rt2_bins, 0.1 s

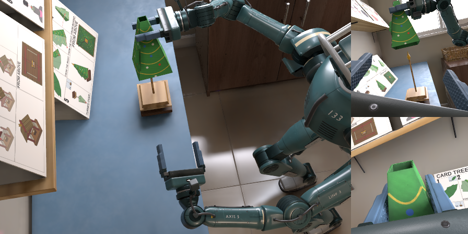R 603 -345 461, 99 -11 -2, -12 -98 -16, 48. L 608 -14 297, -16 -96 23, -91 6 -42, 110. Base. Camera 788 612 1572, -14 -49 -86, -93 36 -5

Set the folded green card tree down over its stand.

0 126 119 127 118 128 124 161 128 128 127 137 126 129 0 128 128 128
